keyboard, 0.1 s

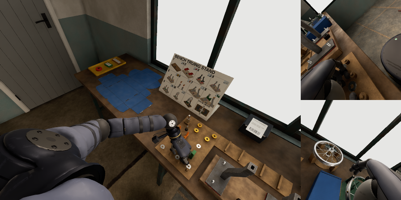R 574 382 -161, 17 98 11, 83 -21 51, 85, tips 15 -3 124, 23 97 125, 6 97 125, -10 40 66, -22 39 59. L 144 704 271, 1 100 -1, -64 1 77, 20, tips 17 -22 106, 17 -71 107, 6 -44 74, -10 -41 66, -22 -40 60. Base. Head 34 45. Camera 707, 0 71 70, 100 0 0

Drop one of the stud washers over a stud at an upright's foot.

L> x1 thumb -1 -2 0 index 0 3 0
